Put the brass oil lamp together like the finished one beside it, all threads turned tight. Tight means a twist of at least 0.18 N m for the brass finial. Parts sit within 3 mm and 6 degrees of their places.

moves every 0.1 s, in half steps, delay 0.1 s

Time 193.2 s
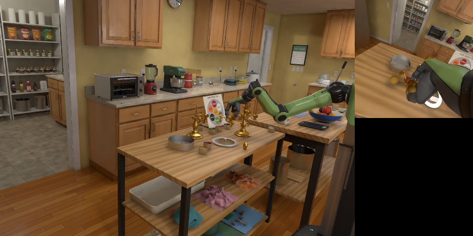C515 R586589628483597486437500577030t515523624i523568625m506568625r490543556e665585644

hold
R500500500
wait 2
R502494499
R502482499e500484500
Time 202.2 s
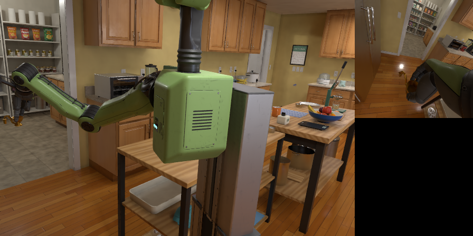C515 R341572513479598492465500594031t515523625i523569625m506568625r490543556e418567500

B500500425
R502498499500500500500 B500500427
B500500434
B500500443
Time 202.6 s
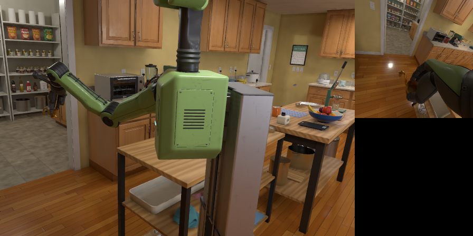C515 R361572549478598497485500599030t515523625i523569625m506568625r490543556e435567520

B500500456
R499500496 B500500470
B500500486
R496500495t499513497
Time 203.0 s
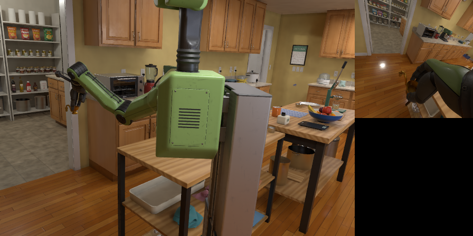C515 R376572566478597499497500600030t515523625i523569625m506568625r490543556e447567530

hold
hold
hold
R503498500
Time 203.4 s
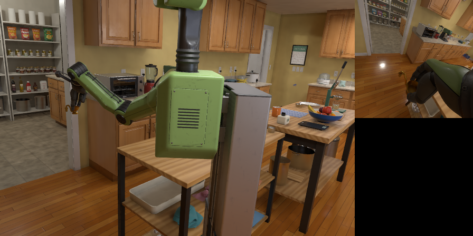C515 R375572566478597499497500600030t514523624i523568625m506568625r490543556e447567531

hold
hold
hold
B502500499
B505500497
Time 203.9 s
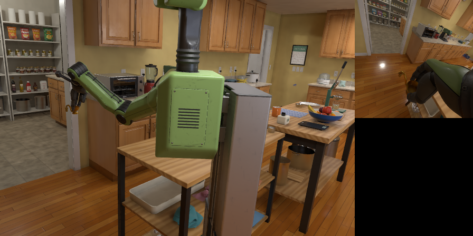C515 R375572566478597499497500600030t514523624i523568625m506568625r490543556e447567531

B508500494
B512500490
B516500487
B521500485
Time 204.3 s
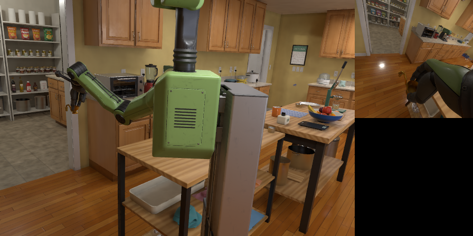C515 R375572568478597499498500600030t514523624i523568625m506568625r490543556e446567532

B524500483
B528499480
R498500501 B531499476
B535499475
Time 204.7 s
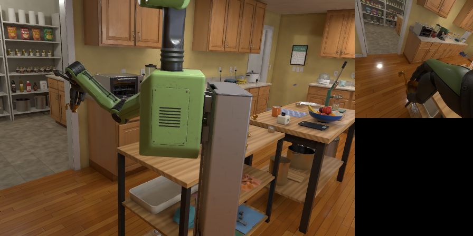C515 R371572574478597500503500600030t514523624i523568625m506568625r490543556e441567535

B538499474
B541499471
R499500498 B545499468
B548498466
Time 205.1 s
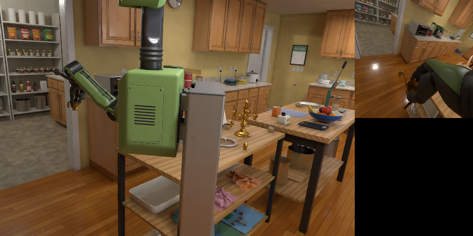C515 R368572586478597502511500599030t514523624i523568625m506568625r490543556e434567541

Rt502513497 B551498463
B554498461
B557498461
B559498458
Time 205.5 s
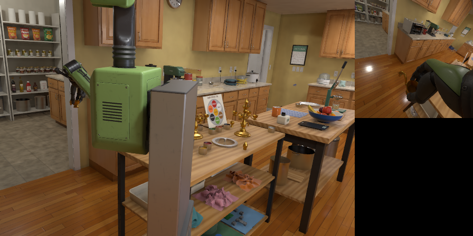C515 R364572601478597505521500598030t515523624i523568625m506568625r490543556e425567550

B562497456
B564497453
B567497453
R501500502 B569497452
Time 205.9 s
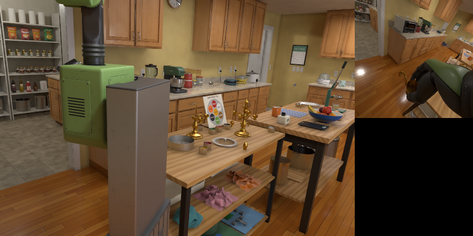C515 R361572620479597507534500594030t515523624i523569625m506568625r490543556e415567561

B571496450
B572496448
B574496448
B576496448
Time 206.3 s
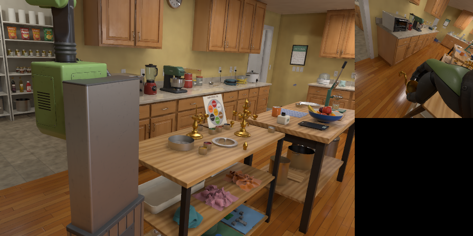C515 R361572642480598510547500588030t515523624i523569625m506568625r490543556e406567576

B577496446
B577496446
Rt500513497 B579495444
B580495443
